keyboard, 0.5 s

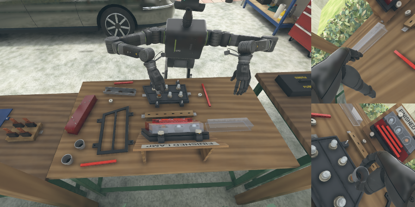R 18 685 680, 1 100 0, 53 0 -85, 41, tips 15 19 124, 24 75 125, 7 75 125, -10 42 56, -22 41 52. L 472 646 663, 0 100 0, 11 0 99, 96, tips 15 12 123, 21 -106 124, 4 -106 125, -13 -107 122, -28 -104 102. Base. Camera 783, 0 77 63, 100 1 0

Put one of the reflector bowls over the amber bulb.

R> f32 x14
